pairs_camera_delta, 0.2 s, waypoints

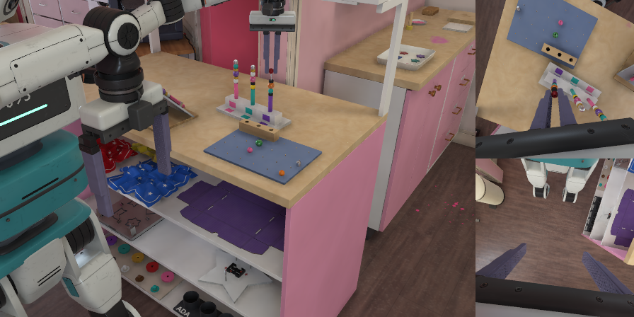R -169 46 749, 1 85 52, 55 -44 71, 128. L 101 -272 1351, 1 85 52, -100 -4 9, 14. Base. Camera 665, -1 -85 -52

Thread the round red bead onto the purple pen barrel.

R: position x=+0 y=+0 z=+0 | L: position x=+0 y=+15 z=+9 rotation rx=+0.0 ry=+0.0 rz=-0.1 grip=-2
